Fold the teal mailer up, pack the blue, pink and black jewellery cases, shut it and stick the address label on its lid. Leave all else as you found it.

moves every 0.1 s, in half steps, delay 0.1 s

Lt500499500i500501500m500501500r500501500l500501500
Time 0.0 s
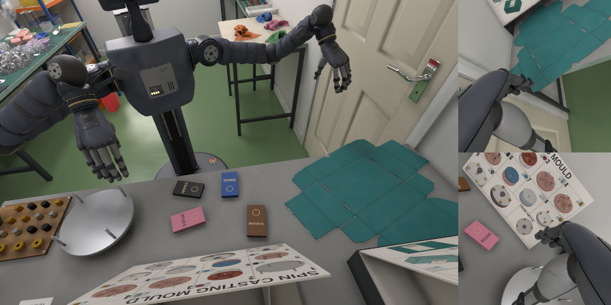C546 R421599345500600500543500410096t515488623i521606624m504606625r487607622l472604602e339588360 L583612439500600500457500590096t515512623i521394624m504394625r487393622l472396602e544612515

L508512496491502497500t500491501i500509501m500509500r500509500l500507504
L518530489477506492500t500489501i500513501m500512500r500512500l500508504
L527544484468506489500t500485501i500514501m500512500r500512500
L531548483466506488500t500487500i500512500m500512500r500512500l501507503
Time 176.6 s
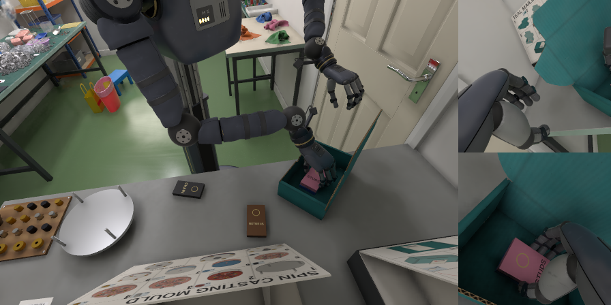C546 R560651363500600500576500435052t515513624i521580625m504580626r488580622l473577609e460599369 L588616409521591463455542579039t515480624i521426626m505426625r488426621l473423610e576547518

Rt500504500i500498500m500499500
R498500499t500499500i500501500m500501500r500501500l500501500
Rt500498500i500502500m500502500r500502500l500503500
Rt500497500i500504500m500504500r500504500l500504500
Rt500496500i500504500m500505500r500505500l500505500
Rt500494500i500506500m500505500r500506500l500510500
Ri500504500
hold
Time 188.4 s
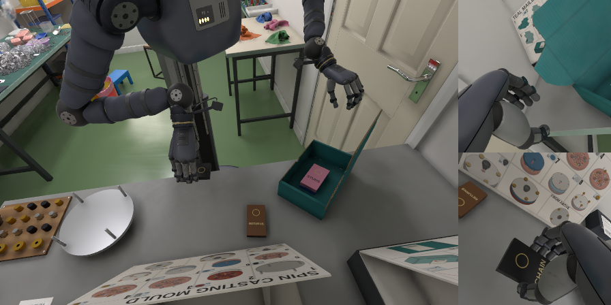C546 R466629357501600500500500400051t516512624i521578625m504579625r487579621l472590609e384587383 L588616409521591463455542579039t515480624i521426626m505426625r488426621l473423610e576547518

R602498508500472500500
R602500508500472500500
R602500508500472500500e589534479
R601500509501474498500e587528475
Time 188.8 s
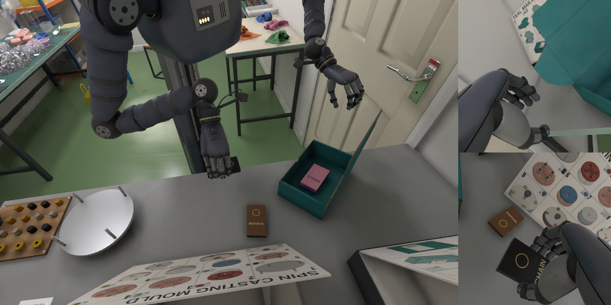C546 R488628359500600500521500402051t516512624i521578625m504579625r487579621l472590609e404598380 L588616409521591463455542579039t515480624i521426626m505426625r488426621l473423610e577547518

R602500508501474498500e586522479
R602498508500472500500e583516483
R601498509500472500500e583508483
R601500509501472498500e581504483
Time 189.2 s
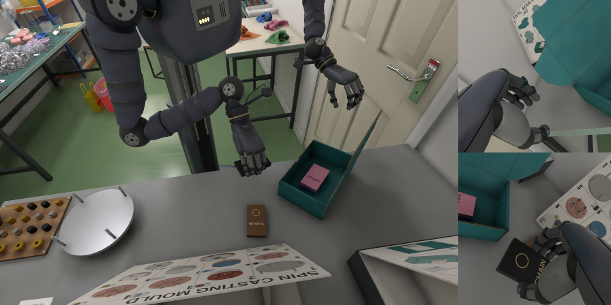C546 R511628361499600500541500409051t516512624i521578625m504579625r487579621l472590609e424604376 L588616409521591463455542579039t515480624i521426626m505426625r488426621l473423610e577547518

R600500506501474498500e579500482
R600498506501474498500
R602498508501472498500
R599500508500472497500
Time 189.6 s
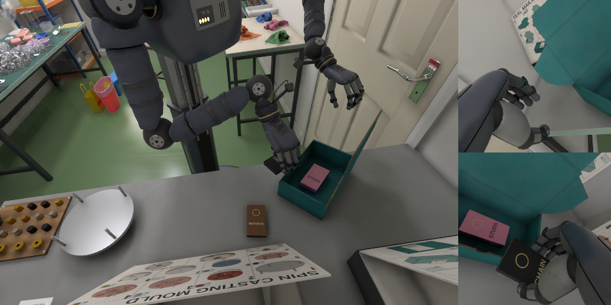C546 R534628362499600500559501419051t516512624i521578625m504579625r487579621l472590609e443603372 L588616409521591463455542579039t515480624i521426626m505426625r488426621l473423610e576547518

R595504507500474497500
R581522501501480498500
R562536496501486498500
R534526496
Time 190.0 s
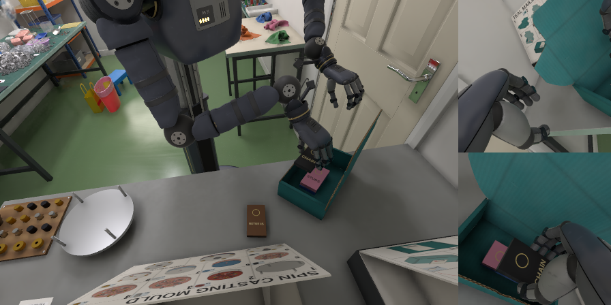C546 R555630364499600500574501433051t516512624i521578625m504579625r487579621l472590609e459600369 L588616409521591463455542579039t515480624i521426626m505426625r488426621l473423610e576547518

R510510498
Rt499515498m500495499
R496500499
R498502499
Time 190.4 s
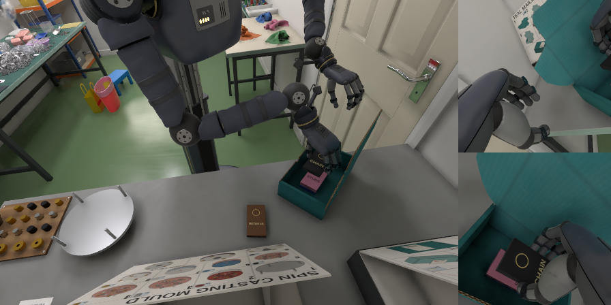C546 R559633363500600500576500435051t516512624i521578625m504579625r487579621l472590609e461599369 L588616409521591463455542579039t515480624i521426626m505426625r488426621l473423610e576547518

R501518498
R503538497500498500500
R503550497
R501552498e496502499
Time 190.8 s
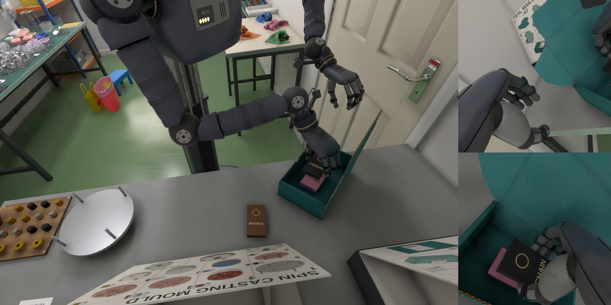C546 R560637363500600500576500435051t515512624i521578625m504579625r487579621l472590609e461599370 L588616409521591463455542579039t515480624i521426626m505426625r488426621l473423610e576547518

R499540502e498500499
R498524499
R500514500
R500510500
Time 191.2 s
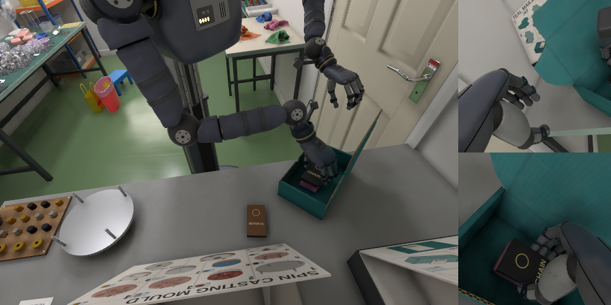C546 R560646363500600500576500435051t515512624i521578625m504579625r487579621l472590609e460600370 L588616409521591463455542579039t515480624i521426626m505426625r488426621l473423610e576547518

R499506502
hold
hold
hold
